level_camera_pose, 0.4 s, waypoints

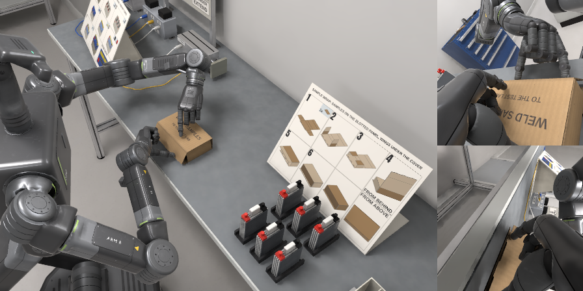R -194 1034 991, 66 56 50, -61 0 80, 68, tips 15 -13 123, 16 96 126, 6 44 74, -10 40 66, -22 39 59. L -115 1000 1051, -5 98 -22, 21 22 95, 71, tips 16 12 123, 15 -106 124, 6 -43 74, -10 -40 66, -21 -40 59. Base. Camera 1055, 0 72 69, 100 0 0
R451759498566556550439500580068t500500500i500500500m500500500r500500500l500500500 L471750513495598478521522595071t500500500i500500500m500500500r500500500l500500500 B500500500

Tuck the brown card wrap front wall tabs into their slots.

R454758499566556550440500580067i500498500 L471750513495598478521522595070t502499500
